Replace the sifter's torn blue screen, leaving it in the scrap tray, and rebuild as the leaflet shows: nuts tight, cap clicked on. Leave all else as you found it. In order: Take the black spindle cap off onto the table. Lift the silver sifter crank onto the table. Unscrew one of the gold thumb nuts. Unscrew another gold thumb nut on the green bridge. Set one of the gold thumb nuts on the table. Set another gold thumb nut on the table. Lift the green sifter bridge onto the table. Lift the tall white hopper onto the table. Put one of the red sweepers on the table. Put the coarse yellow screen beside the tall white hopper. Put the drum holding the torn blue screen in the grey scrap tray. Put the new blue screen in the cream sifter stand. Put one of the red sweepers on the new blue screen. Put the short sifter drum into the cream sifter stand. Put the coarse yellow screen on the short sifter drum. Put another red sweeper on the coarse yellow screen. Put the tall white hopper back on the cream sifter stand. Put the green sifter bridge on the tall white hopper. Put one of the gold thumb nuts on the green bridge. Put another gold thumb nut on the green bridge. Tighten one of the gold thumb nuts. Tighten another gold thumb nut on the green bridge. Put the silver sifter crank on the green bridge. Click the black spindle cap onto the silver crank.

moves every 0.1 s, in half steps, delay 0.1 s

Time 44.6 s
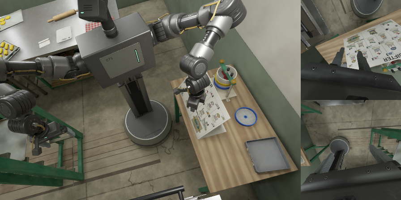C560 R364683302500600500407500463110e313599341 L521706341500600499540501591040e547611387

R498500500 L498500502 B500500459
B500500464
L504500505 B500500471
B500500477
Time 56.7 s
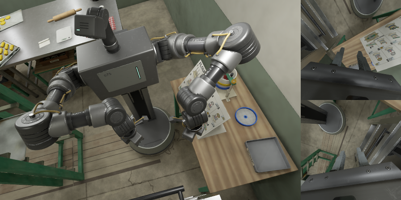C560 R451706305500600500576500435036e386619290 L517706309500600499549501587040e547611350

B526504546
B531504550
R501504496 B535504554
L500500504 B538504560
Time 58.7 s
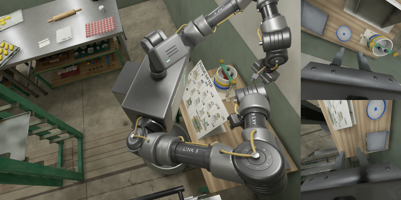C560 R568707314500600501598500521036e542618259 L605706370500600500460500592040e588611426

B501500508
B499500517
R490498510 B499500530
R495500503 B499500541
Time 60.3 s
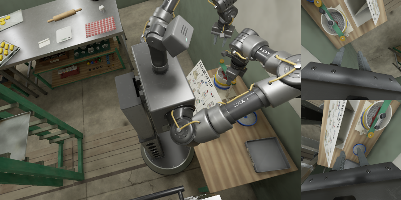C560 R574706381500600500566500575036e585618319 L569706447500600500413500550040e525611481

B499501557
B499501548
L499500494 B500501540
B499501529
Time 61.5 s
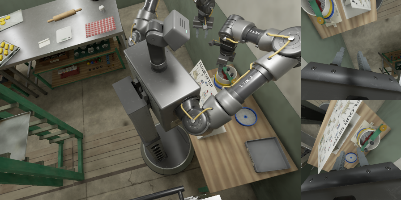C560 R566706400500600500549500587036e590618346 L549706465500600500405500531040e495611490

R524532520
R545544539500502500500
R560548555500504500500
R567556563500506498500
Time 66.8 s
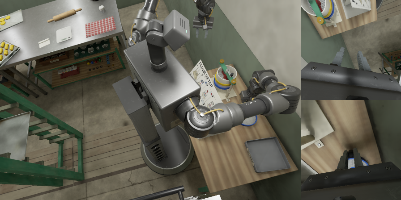C560 R617785381500600499600500498017e607679331 L549706465500600500405500531040e495611490

R496514500
R498506498
hold
hold
R498502496500500500519
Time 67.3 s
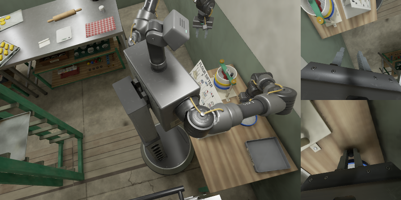C560 R617789381500600500600500497017e607682332 L549706465500600500405500531040e495611490

hold
hold
hold
R496496500
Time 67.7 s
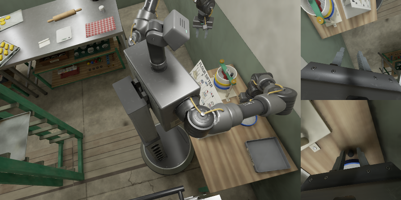C560 R617789381500600500600500497036e607682332 L549706465500600500405500531040e495611490

R496478500
R496454500500500500504e504468506
R496424500500498500500e508444497
R494402502500496500500e508430495
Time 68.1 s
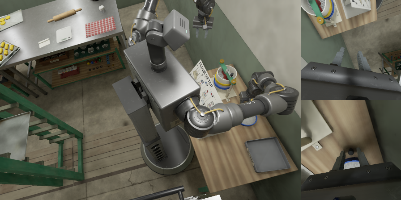C560 R617785381500600500600500497036e608679331 L549706465500600500405500531040e495611490

R490390505500494500500
R487388509500492500500
R483388515500490500500
R479390520498490502500
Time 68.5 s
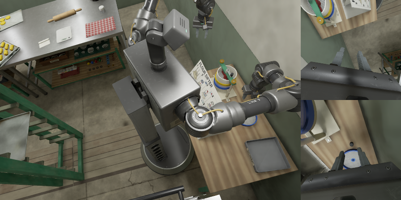C560 R616765382501600500600499501040e610664328 L549706465500600500405500531040e495611490

R474392526498490502500e488428525
R468396533500488500500e483430533
R461402543500488500500e477434542
R454408550500488500500e468428555
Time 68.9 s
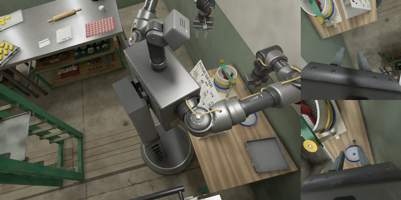C560 R612744387500600500600500508040e608649330 L549706465500600500405500531040e495611490

R445422560500488500500e461436567
R439436569500490500500e458450574
R432458578498490502500
R430478582498490500500
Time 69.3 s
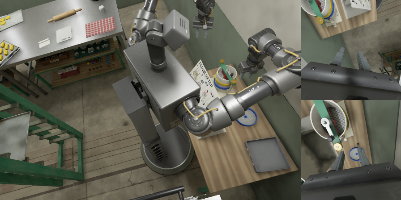C560 R602727399501600500599499516040e602636340 L549706465500600500405500531040e495611490

R432508580500492500500
R436532573502494500500
R454554550
R474564526500496500500
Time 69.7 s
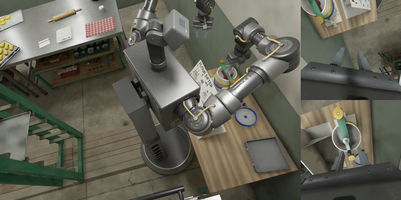C560 R589727415500600500598500521040e594637356 L549706465500600500405500531040e495611490

R489564509500498500500
R496556500
R498538496
R498522496
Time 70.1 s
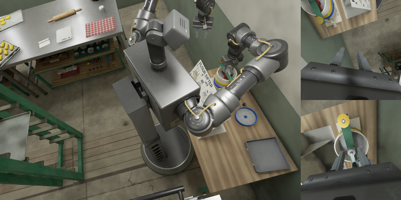C560 R586739419500600500597500522040e592645361 L549706465500600500405500531040e495611490

hold
hold
hold
hold
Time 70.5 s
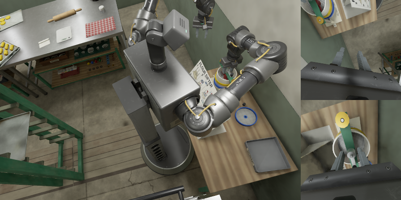C560 R586741419500600500597500522040e592647361 L549706465500600500405500531040e495611490

R498502498500500500460
hold
hold
R496500498
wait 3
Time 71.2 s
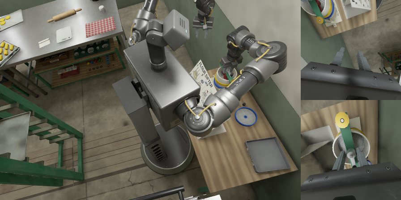C560 R586741419500600500597500522027e592647362 L549706465500600500405500531040e495611490

hold
R496490496
R496466496e494478500
R496446496e492462499 L503504492
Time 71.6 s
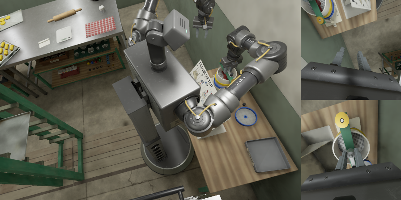C560 R586741419500600500597500522023e592647361 L549706465500600500405500531040e495611490

R496440496 L517508481
R499444482502502500500 L537520465
R505450458504504500500 L557536453
R510462427506510500500 L570548444500498500500
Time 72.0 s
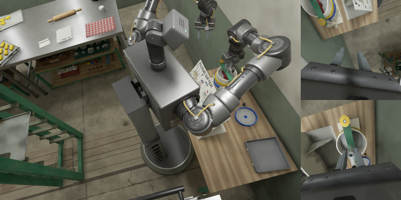C560 R586730418500600500598500522023e592639359 L552708462500600500405500531040e500612488

R514476403508514499500 L576554440
R516496390510520497500e552498390 L573558438
R514522391514522497500 L568562441500498500500
R512550403516524499500 L564564445
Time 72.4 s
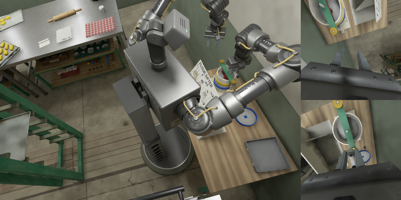C560 R589724401502600506599497513023e601635340 L567718451500600500405500530040e517619479

R510576419516526499500 L560566451500498498500
R509594437516528501500 L551566460
R506606453516528501500 L534560473
R503610466518526501500e520602444 L517554485
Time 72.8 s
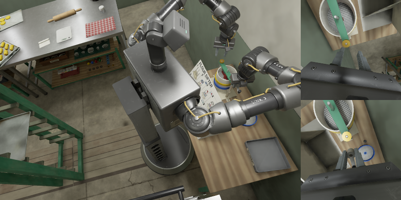C560 R592737385505599517600496495023e609646321 L579730441500600500404499529040e531629470

R500612476518524499500e513600455 L504546494
R499614484516522499500e507604459 L496540498
R499616490514518501500e497608466 L496526500
R500616494512514501500e492604473 L498514500
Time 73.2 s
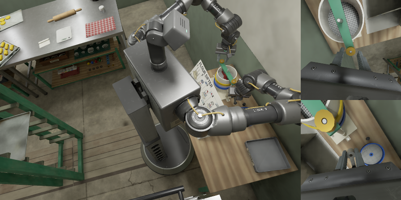C560 R593759380508596526598498478023e612665312 L582740439500600500404500529040e535636467

R500610498508510499500
R498596498504506500500
R498574500502502500500
R496552502
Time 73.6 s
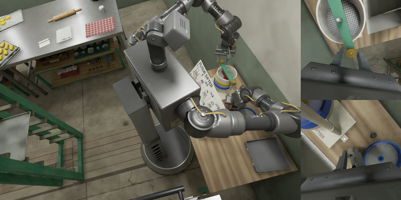C560 R593781379509595531596500471023e610684308 L582741439500600500404500529040e535638467

R498530502
R498516502
R498506500
hold
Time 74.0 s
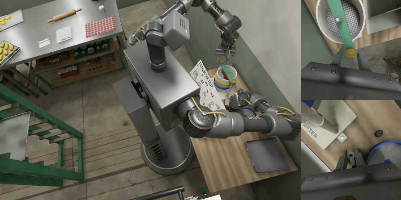C560 R593788379509595531596500471023e609689307 L582741440500600500404500529040e535638467

hold
R498504500502500500517
hold
hold
